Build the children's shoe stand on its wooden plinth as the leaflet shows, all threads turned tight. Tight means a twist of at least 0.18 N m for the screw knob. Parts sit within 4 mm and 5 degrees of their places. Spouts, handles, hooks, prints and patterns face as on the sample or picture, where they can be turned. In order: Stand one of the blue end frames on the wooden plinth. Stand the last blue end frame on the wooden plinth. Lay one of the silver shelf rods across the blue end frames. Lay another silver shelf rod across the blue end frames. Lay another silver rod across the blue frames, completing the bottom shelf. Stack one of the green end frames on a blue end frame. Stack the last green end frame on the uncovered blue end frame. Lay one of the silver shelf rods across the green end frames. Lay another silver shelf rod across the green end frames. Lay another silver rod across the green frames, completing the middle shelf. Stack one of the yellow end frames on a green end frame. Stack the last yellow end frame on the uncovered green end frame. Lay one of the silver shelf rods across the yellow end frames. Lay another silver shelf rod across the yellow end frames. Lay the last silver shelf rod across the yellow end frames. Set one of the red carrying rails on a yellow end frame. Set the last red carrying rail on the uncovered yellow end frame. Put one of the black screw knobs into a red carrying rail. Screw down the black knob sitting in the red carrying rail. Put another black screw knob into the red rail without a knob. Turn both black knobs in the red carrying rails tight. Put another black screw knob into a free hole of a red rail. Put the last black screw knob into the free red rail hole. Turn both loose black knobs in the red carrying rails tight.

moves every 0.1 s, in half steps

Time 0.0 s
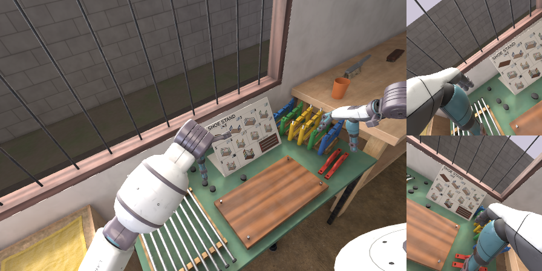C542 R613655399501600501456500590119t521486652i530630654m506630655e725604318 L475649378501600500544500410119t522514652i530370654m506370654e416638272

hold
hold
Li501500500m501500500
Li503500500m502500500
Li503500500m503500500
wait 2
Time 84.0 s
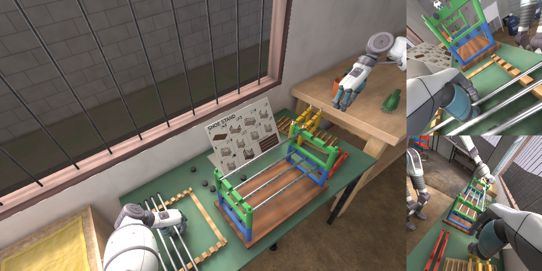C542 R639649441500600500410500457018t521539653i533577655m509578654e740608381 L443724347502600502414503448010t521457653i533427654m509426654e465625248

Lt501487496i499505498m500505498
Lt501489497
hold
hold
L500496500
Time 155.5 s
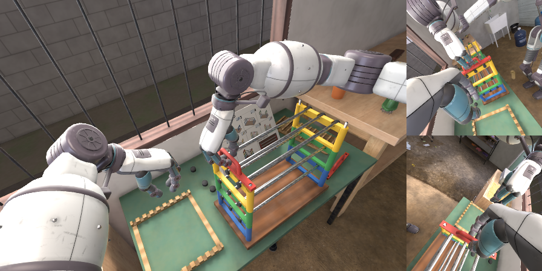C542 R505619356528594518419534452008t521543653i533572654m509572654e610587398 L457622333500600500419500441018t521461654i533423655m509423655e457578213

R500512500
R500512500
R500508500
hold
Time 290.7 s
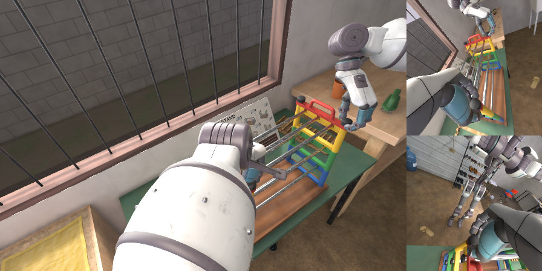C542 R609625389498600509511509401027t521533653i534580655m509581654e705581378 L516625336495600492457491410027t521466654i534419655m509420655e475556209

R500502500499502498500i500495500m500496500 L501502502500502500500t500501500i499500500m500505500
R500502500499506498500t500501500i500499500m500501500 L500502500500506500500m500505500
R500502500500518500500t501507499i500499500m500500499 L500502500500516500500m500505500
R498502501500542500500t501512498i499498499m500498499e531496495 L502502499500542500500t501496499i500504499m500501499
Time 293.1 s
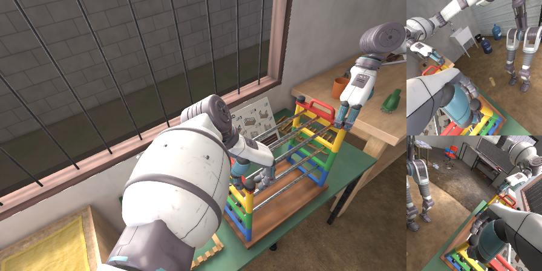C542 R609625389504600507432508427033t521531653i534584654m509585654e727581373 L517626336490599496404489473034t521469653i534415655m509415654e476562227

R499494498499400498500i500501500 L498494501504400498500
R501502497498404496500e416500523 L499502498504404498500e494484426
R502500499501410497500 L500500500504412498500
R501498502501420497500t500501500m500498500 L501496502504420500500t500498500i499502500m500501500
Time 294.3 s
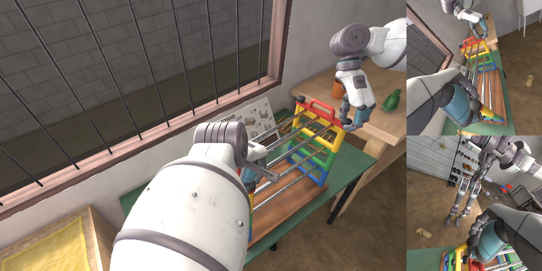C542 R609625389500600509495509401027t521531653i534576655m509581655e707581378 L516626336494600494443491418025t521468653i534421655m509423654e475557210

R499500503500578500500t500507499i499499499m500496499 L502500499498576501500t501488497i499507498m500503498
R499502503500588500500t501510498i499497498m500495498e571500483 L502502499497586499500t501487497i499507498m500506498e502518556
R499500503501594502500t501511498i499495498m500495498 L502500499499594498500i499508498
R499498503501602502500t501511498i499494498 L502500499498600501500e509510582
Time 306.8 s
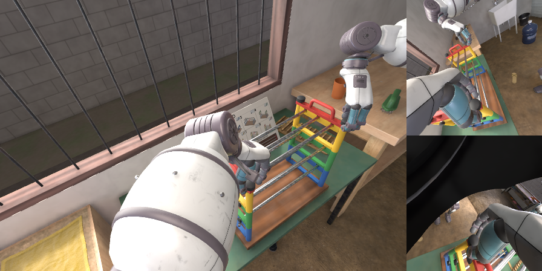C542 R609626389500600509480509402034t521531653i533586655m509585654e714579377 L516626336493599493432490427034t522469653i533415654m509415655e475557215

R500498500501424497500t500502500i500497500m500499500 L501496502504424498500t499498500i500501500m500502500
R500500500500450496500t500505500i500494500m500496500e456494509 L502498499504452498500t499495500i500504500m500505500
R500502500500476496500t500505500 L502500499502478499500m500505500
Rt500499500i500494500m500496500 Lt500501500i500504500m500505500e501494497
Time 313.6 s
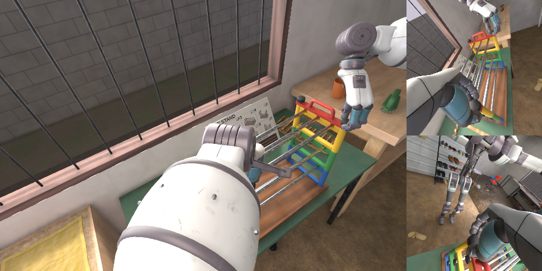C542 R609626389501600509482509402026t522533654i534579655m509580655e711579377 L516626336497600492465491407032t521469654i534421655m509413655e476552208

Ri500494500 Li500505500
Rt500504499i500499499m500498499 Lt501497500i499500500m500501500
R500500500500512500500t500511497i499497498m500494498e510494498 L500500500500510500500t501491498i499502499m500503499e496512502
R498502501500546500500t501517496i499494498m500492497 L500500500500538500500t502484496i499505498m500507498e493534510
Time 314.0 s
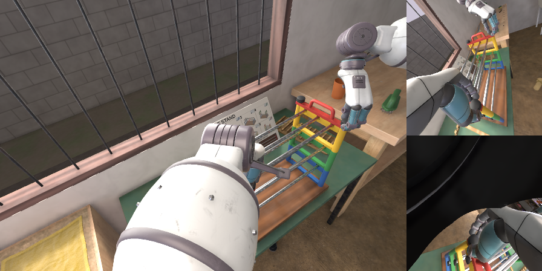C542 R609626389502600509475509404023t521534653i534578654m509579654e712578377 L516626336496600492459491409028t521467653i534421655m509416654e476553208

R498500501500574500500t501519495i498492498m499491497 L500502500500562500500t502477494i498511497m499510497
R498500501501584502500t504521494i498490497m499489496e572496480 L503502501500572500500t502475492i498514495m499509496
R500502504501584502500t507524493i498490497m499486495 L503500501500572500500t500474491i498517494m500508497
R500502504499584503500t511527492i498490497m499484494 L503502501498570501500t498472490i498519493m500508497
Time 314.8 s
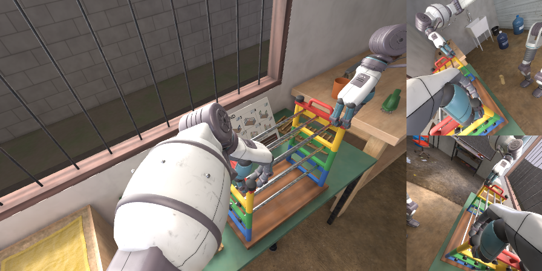C542 R609626389507600503410508458022t511535652i534573653m509583655e732576371 L517626336492600497409491460024t530464653i533418656m508422652e475562221

Ri500504500m500500499 Lt496501500
R499502503500498500500t502499500i500504500m500500499 L501502502500498500500i500500499m500498501
R500502504500484500500t502496500i500507500m500503500 L501502502500484500500t497502500i500498500m500497501
R499502503500454500500t501495500i499508501m499504500 L499500503500454500500m500497501e499484463
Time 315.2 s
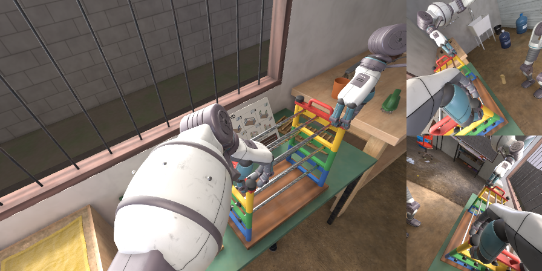C542 R609626389507600504413508451029t514532652i534578653m509585655e732577371 L517627336492600496413491452028t527466653i534417655m508419652e475562220

R500500500502428499500t508503501i500501501m499500500 L496498502500428500500t493501500i500504499m501498502
R497498499502418499500t507506501i500503501m500499500 L496496502502418499500t495501500i500507499m501501502
R497500499500424500500m501500500e435502521 L498500501502424499500m501502501e502478455
R497500499499448498500t502501500i499500500m501500500 L500498500502448499500i500499500m500504500
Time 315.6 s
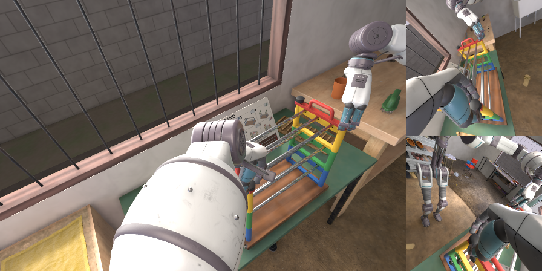C542 R609625389503600508450508414027t521536653i534582655m509585655e720578375 L516626336495600492449491414028t521469653i534422654m509419655e475557211

R500500500499474498500t501511497i499493498m500494498 L500498500503474501500t501499500i500499500m500501500
R503504501499490498500t502522493i498487497m499488496 Lt502487497i499505498m500505498
Rt501518494i499490497m499491497 Lt503475494i498512497m499509496
R500500500502504499500t501518494 L501500502500504500500t503468489i497516495m499513494
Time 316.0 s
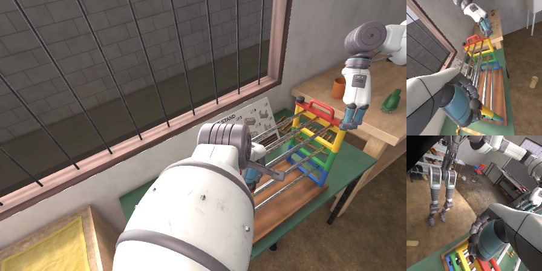C542 R609626389503600508456508410022t522538652i533579654m509582654e717578376 L517626336495600493455491411023t521464652i534421654m509422653e475556209

R497500499500512500500t501519494i499490497m500492497 L500500500500512500500t503473491i498515495m499511495
R497500499500536500500 L500502500500538500500t503472491i498517495m500512495
R498502501500562500500e551494486 L500500500500564500500t502474492
R502502504500580500500t504522493i498490497m499489496 L503500501500580500500t500477493i497515496m500509497e500516548
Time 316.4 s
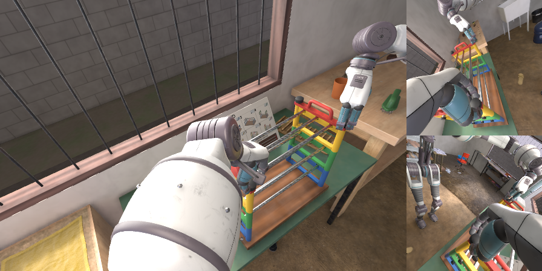C542 R608626388506600506431509428021t516539652i534577654m510584654e723578374 L516626336493600495429491430021t527464653i534420655m509424653e475559212

R502502504501584502500t506520494m499489496 L504502500498584501500t497479494i497514496m500507498
R501500506501562502500t505508498i499497499m499494498 L504500500497562499500t495491498i499506498m500502499
R500502504499534503500t505499501i500502501m500499500 L503502501497534499500t494501500i501501500m500498500
R497502503501514502500t507498501i500504501 Lt493501500i501501500m500496500
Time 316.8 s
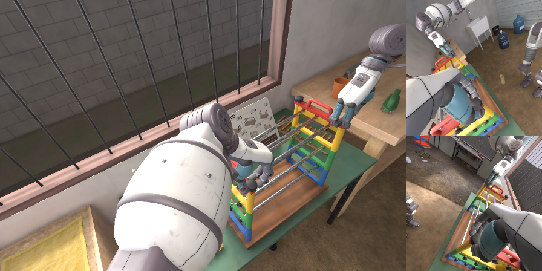C542 R609625389507600503410508458022t514538652i534575653m510586654e732576371 L517626336491600497409491459023t531465653i534418655m508426653e475561220

Rm500499500 Lt493501500i501500500
R499504503500500500500t503499500i500505500m500499500 L499500498500500500500t496501499m501496500
R500502504500492500500t501498500i500505500m500501500 L500500500500494500500t497502499i500498499m501496500
R501502502500466500500i500506501 L501500502500466500500t497503499i500497499m501494500e498488472
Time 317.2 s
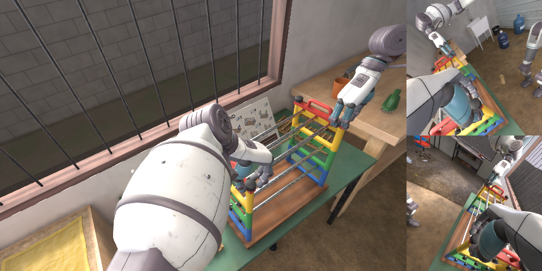C542 R609626389507600504412508454027t518536652i534579653m510587654e732576371 L517627336491600497411491456028t526468652i534417655m509421653e475561220

R500500500500436500500t504498501m499500500 L501500502500436500500t495502501i499503500m500495502
R500500500500420500500t504503501i500499501m499500500e438504524 L498498501500420500500t496502501m500496502
R497498499500420500500i500501500 L496498500502418499500i500505500e501474449
R498498501501438497500t501499500i499500500 L497498499502436499500i500506500
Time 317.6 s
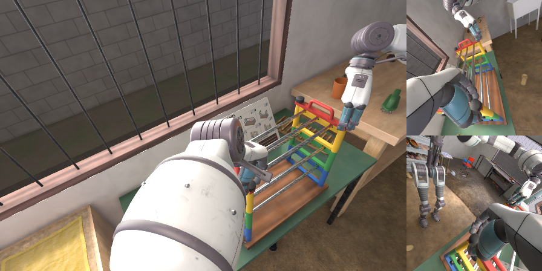C542 R609626389503600507447508415027t522537653i534582654m509587654e722578375 L516626336495600492446491416032t521470653i534421655m509416654e475557212

R500498500501464497500t500507498i499496499m500495499 L500496500502464499500i500506500
R502502499499484498500t501519494i499489497m500490497 Lt501492499i499503499m500503499
Rt502525491i499487496m499488496 Lt502480495i499508497m499509497
R500502500500502500500t502519494i499491497m499492497 L500502500501502502500t502475493i498510496m499511496
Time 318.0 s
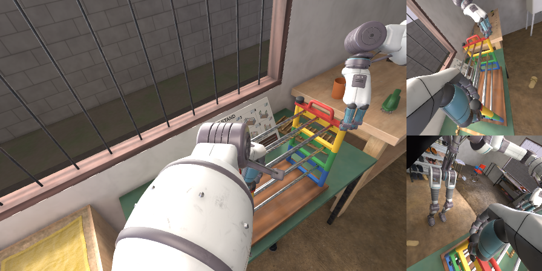C542 R609626389503600508457508410021t522540652i534580654m509584654e717578376 L517626336496600492454491411024t521466653i534422655m509421653e475556209

R498502501500506500500t502521493i498490497m499490497 L500502500501506502500t502479494
R498502501500526500500t501518494m500491497 L500502500500526500500t502478494i497515495m500507498
R498502501500554500500t501517495i499491498 L500502500500554500500t502480494i498515495m500506498
R499502503500574500500t503520493i499490497m500490496e562492481 L501502502500574500500t502476493i498517494m500507498e499518540
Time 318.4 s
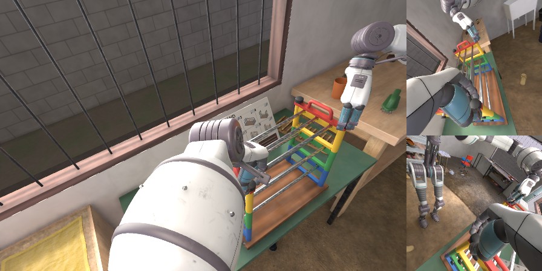C542 R609626388505600507435509425021t517541652i534578654m509586654e722578374 L516626336493600495433491426022t525465653i534422655m508424652e475558211

R500502504500584500500t506523492i498489497m499487496 L503502501499582498500t500473492i498518494m500507498
R501502506501574502500t506513497i499495499m499492498 L504500500497572499500t497485496i498510497m500503499
R500504504501546502500t505501500i500501500m499498500 L503500501497546499500t494499500i500502500m500498500
R497502503501520502500t506498501i500503500m500499500 L500502500498522501500t492502500i500501500m500496501
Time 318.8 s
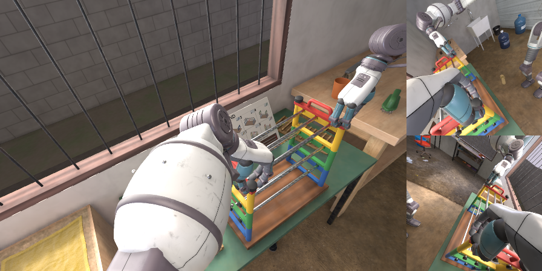C542 R609626388508600504410508457021t513540651i534576653m509588654e732576371 L517626336492600497409491459021t533465653i534419656m508427651e475561220

R497502503i499504501m500499500 Li500501500
Rt503499500i500505501m500499500 Lt493502499i500500499m501496500
R500502504500498500500t501499500m500500499 L500500500500496500500m501497500
R502502504500482500500t501498500i500505501m500501500 L501500502500482500500t498503499i500497499m500495500e500490487
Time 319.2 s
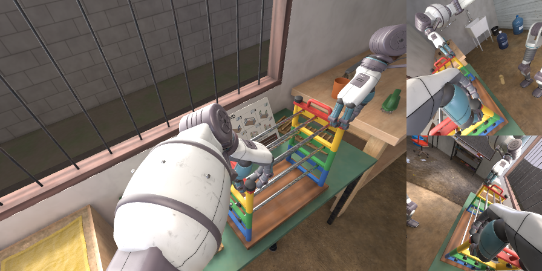C542 R609626389507600504410508457025t518538652i534579654m509588654e732576371 L517627336492600497410491458027t525468652i534419655m508422652e475561221

R501502502500458500500i500505500 L499498503500458500500t498503500m500495501
R498500501500440500500t504499502i500500501m500501501e455502516 L499496503500440500500t496502501i500505500m501495503
R497500499500432500500t503501501i500502500 L497500499500432500500t497501501i500504500m501496502
R497498499502440499500t502502501i499502501 L497500499502442499500i500505500
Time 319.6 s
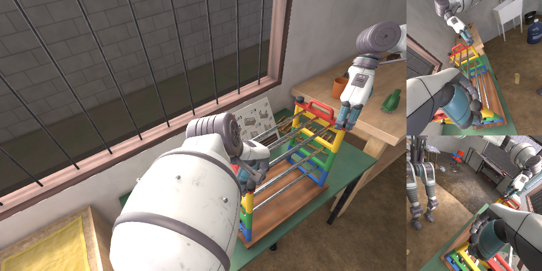C542 R609625389504600507435508424028t521537653i534583654m509590655e725577373 L517626336493600493434491425032t521471653i534422655m509416654e475558214

R500500500499462498500t501501500 L498500501502464499500i500505500e500488476
R500500500499484498500t501509497i499494499m499494498 L501500502502484499500t500499500i500501500
Rt502521493i499487496m499488496 L501498502t501488498i499504499m500505499
Rt503530489i498483495m499485495 Lt502477495i498508497m499510497
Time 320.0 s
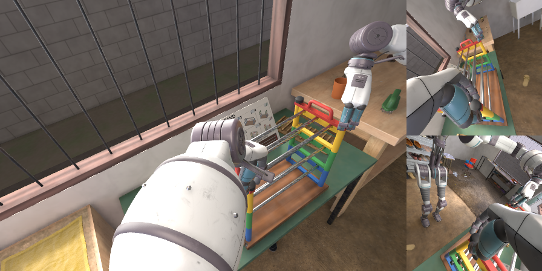C542 R609626389504600507444508417021t522542652i534580654m509586654e721578375 L517626336495600493443491418027t521468653i534423655m509418654e475557211

Rt503528490 Lt501484497i499507498m499507498
Li499510497m500504499
Lt502484496i498513496m500505499
R500500500500502500500 L500502500500502500500t502481495i498515495m500506498
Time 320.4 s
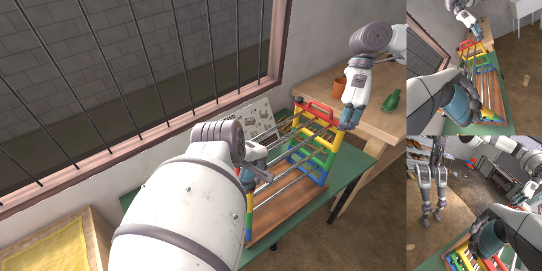C542 R609626389504600507444508417020t522543652i533580654m508586654e720578375 L516626336495600494443492418023t521466653i534423655m509423653e475557210

R500502500500504500500m500486495 L500502500500504500500t502479494m500506498
R500502500500518500500 L500502500500518500500t502478494i498516495m500507498
R498500501500542500500e534492489 L502502499498542501500t503475492i497517494m500508497
R499500503500560500500 L502502499498562501500t502472491i496519494m499509497
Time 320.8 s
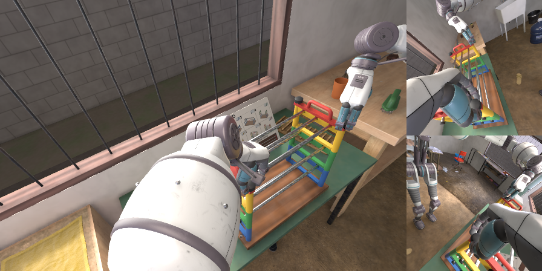C542 R609626388506600506429509430019t518543652i533578654m509588654e724578374 L516626336493600495428491431022t525466653i534423655m509425653e475558213

R500502504501568502500 L503500501500570500500t501468489i496520493m499509496e502512547
R500504504499560503500 L503500501500560500500t498469489
R500504504499538503500t511526490i498490497m498482495 L503500501498536501500t494470490i497522492
R500504504500516500500t514526490 L500500500497516499500t491470490
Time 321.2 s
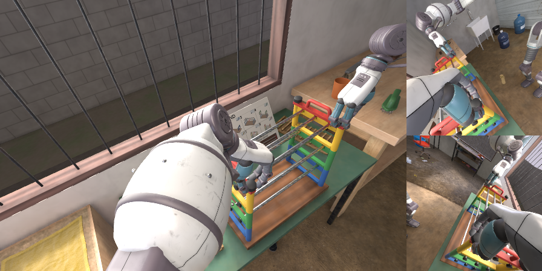C542 R609625388507600503410508457018t512544651i533575653m510589654e732576371 L517626336491600497409491459020t531465653i533422655m508427652e476560220

R500504504500506500500
Rt517526490m498482494 L500500500500504500500t489470489m501505497
hold
hold
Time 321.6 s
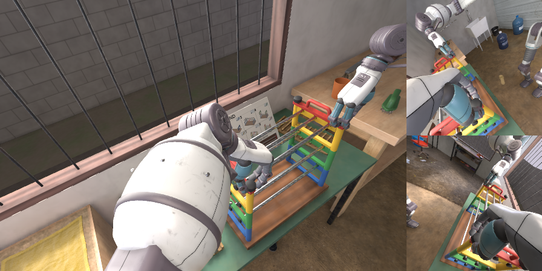C542 R609625388507600503410507458018t513544651i534576653m509589654e732576370 L517626336492600497409491459020t530465653i534422655m508427652e476560221

Rt518526490 Lt487470489
hold
R499504503t519526490
Lt486470489
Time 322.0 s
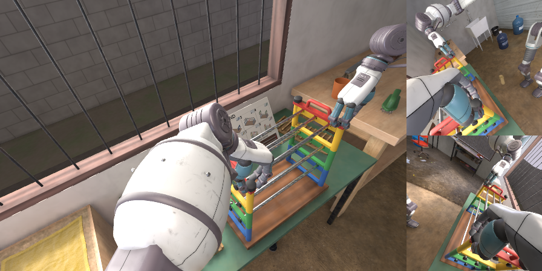C542 R609625388507600503410507458018t514544651i534576653m509589654e732577370 L517626336492600497409491459020t529465653i534422655m508426653e476560221

R502504504t520522492i498493498m499486496 Lt494484495i499512496m500503498
R508506503t519517494i498496498m499488497 Lt499498500i500501500m500501500
R512508501t517514496i498497499m499489498 Lt500501500i500499500m500499500
R513508500t511512496i499498499
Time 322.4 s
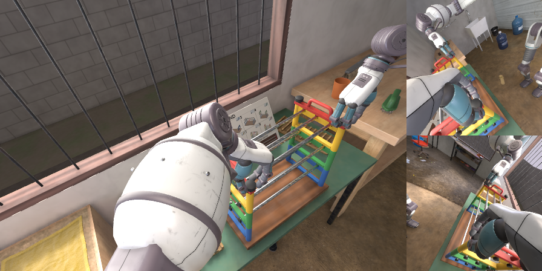C542 R610626388507600503410507458014t528546651i532574653m509587654e734577370 L517626336492600497409491460024t531467653i534420656m508426653e476560221

R512506501t500505499i500501500m500495499 Lt499500500m500498500
Rt493498500m500501500 Lt499501500i500499500m500498500
Rt493497500m500502500 Lt498504499i500496499m500494500
R499504503t494498500i501502501m500502501 Lt494506500i500492499m501489501
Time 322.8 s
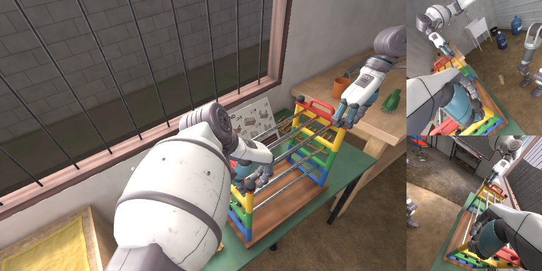C542 R611626388507600503409507459018t525543652i533575653m509589653e735577369 L517626336492600497408491461030t530469653i534417655m508421653e476560221

Rt496499500i501502501m500502501 Lt492505500i500495499m501489501
Rt496498500i500503500m500502500 Lt494501501i500498500m501495502
Rt496495500i500505500m500505500 Lt496498500i500501500
Rt496487501i500508501
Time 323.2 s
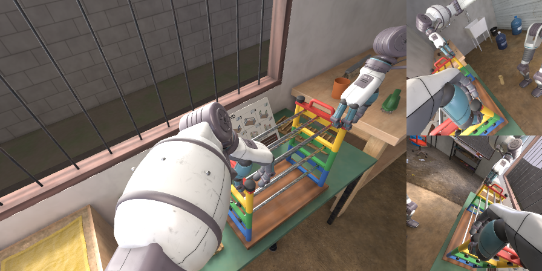C542 R611627388507600503409508459027t521539652i533579653m509593654e735577369 L517626336491600497409491461037t522471653i534414655m509414655e476560221

Rt498486501i500509501 Lt499498500
Rt501492501i500508501m500500501
Ri500507501m500498500
hold
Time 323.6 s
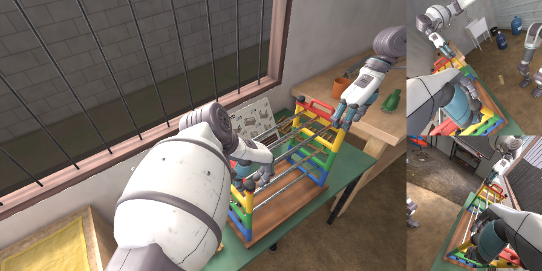C542 R611627388507600503409508459042t521529653i533589655m509593655e735577369 L517626336491600497409491461036t522470653i534414655m509414655e476560221

Ri501500500m500498500
Ri500498500m500498500
Rm500498500
Rm500497500
Ri500499500m500497500
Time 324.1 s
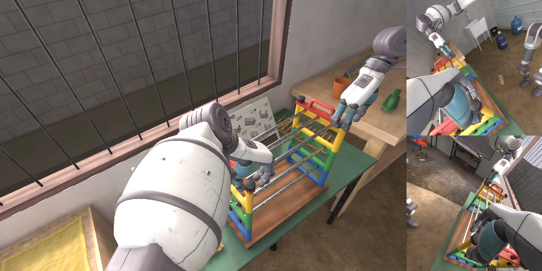C542 R611627388507600503409508459040t521529653i533588655m509590654e735577369 L517626336491600497409491461036t522470653i534414655m509414655e476560221

Rm500497500
hold
R500494500 L500494500t500501500i500499500m500499500
R502478499e500484500 L500478500
R503460501m500498500 L497460499
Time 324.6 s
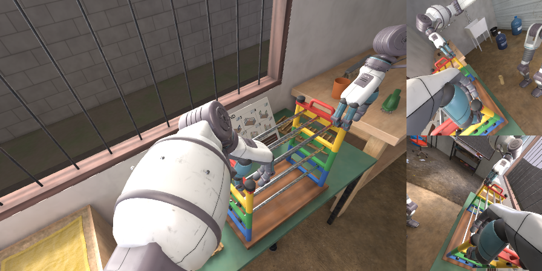C542 R611625388507600503409508459039t521529653i534587655m509588655e735576369 L517625336491600497409491461037t522470653i534413655m509414655e476560221

R505442502 L497444497m500499500
R518440510t500496500i500504500m500503500 L484440490t500503500i500497500m500497500e502474486
R539442524t500494500i500506500m500506500 L463444477t500506500i500494500m500494500
R557454533m500506500 L443452467t500506500
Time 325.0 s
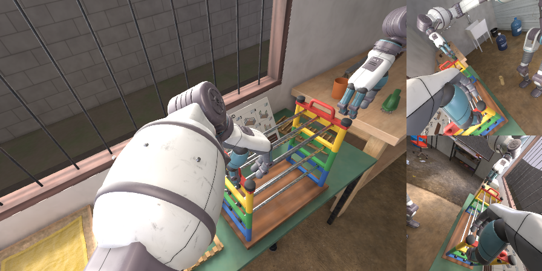C542 R615613391507600503409508459044t521525653i534591655m509590655e737572368 L513613333491600497409491461043t521473653i534410655m509410655e476556218

R563466537 L436464461
R558476535e530490484 L442476465
R544482528 L454486472
R526490519 L471492485e500494487
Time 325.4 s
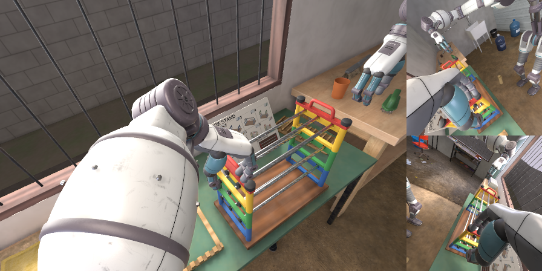C542 R627607397507600503409507459050t521523653i534593655m509593655e744571365 L501607326492600498409491461049t521477653i534407655m509407655e475557210

R510496508 L487496495
hold
hold
R500500500
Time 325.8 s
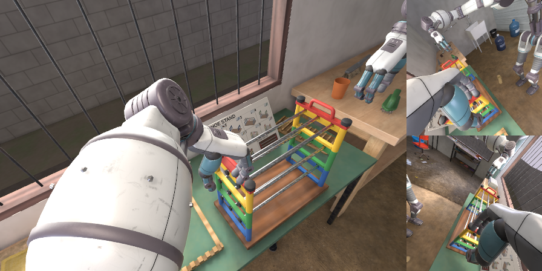C542 R628607399507600503409508459050t521523653i534593655m509593655e744570364 L500606326492600497409491461050t521477653i534407655m509407655e475556209

hold
hold
hold
hold
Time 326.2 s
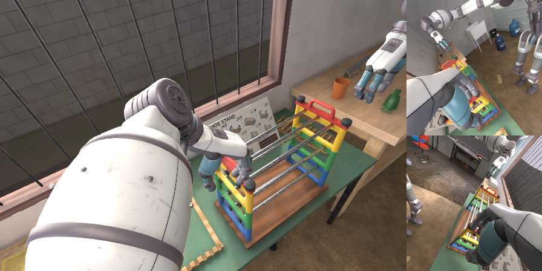C542 R629607399507600503409508459050t521523653i534593655m509593655e744570364 L499606325491600497409491461050t521477653i534407655m509407655e475556209

hold
hold
hold
hold
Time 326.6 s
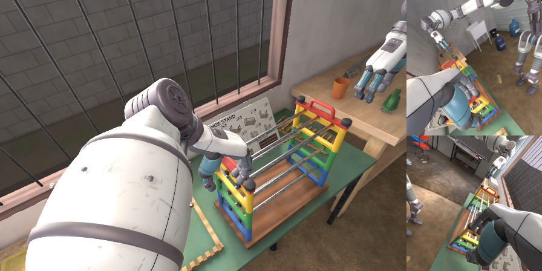C542 R629607399507600503409508459050t521523653i534593655m509593655e744570364 L500606326491600497409491461050t521477653i534407655m509407655e475556209

done
